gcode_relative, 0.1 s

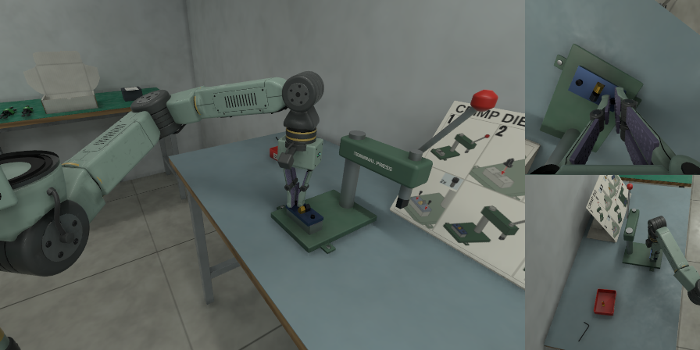R 674 -174 67, 0 0 -100, -19 98 0, 7. Base. Camera 211 -467 416, 67 58 -47, 65 -76 -1

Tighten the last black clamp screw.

G91 G1 X-0.2 Y0.0 Z-0.5 A0.0 B0.0 C-10.3 S6.0
